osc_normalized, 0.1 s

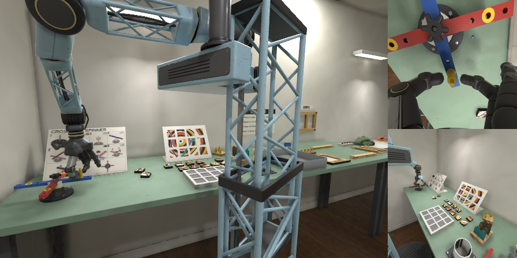R 594 393 81, 3 -4 -100, 77 -64 5, 34, tips 0 -30 158, 30 112 167, 0 27 160, -30 110 168. Base. Camera -340 553 392, 72 -68 -12, -69 -73 0

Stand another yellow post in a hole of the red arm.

[0.000, 0.001, 0.037, 0.000, 0.000, 0.000, 0.57, 0.000, 0.000, 0.000, 0.000, 0.008, -0.006, 0.000, 0.000, 0.000, 0.000, 0.016, -0.011, 0.000, 0.000, 0.000]
